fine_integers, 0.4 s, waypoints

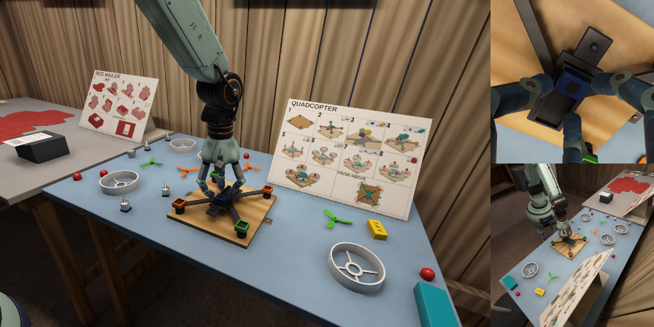R 452 36 78, 3 -1 -100, -37 93 -2, 39, tips 0 -27 146, 24 14 146, -24 14 147. Base. Camera 146 -360 406, 63 64 -45, 74 -67 7
45202,3578,7836,-5894,30575,-263,3921,0,-2723,14596,2414,1376,14624,-2405,1397,14655,0,0,0

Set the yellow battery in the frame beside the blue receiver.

45202,3578,9436,-6048,30612,-243,3940,0,-2840,14693,2399,1363,14699,-2423,1384,14648,0,0,0
